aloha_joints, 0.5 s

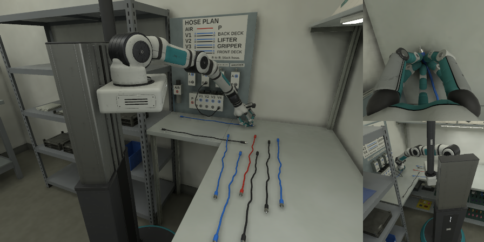R joints -46 94 32 139 -42 83, 676 489 17, 52 -8 -85, -84 12 -53, 15, tips 0 -17 144, 13 -4 143, 10 11 144, -10 12 144, -12 -4 143. Torso joints 895. Base. Camera 224 -713 530, 1 93 -37, 100 -2 -2
[-0.809, 1.639, 0.561, 2.434, -0.727, 1.441, 0.10, 0.000, -0.017, 0.144, 0.013, -0.004, 0.143, 0.010, 0.011, 0.144, -0.010, 0.012, 0.144, -0.012, -0.004, 0.143, 0.895, 0.000, 0.000, 0.000]

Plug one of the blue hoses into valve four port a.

[-0.809, 1.640, 0.560, 2.434, -0.727, 1.442, 0.10, 0.000, -0.019, 0.147, 0.017, -0.006, 0.146, 0.011, 0.016, 0.147, -0.012, 0.016, 0.146, -0.016, -0.006, 0.147, 0.895, 0.000, 0.000, 0.000]
